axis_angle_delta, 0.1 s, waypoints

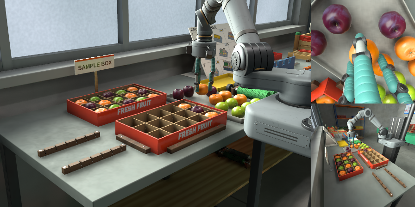R 559 -168 65, 0 0 -100, 7 -100 0, 53. Base. Camera -337 1021 497, 66 -67 -33, -71 -71 1

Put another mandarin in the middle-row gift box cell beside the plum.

position: -3.5 6.4 3.0; rotation: 0.07 1.00 0.00 0.1; gripper: 5.1
base: 0.0 0.0 0.0
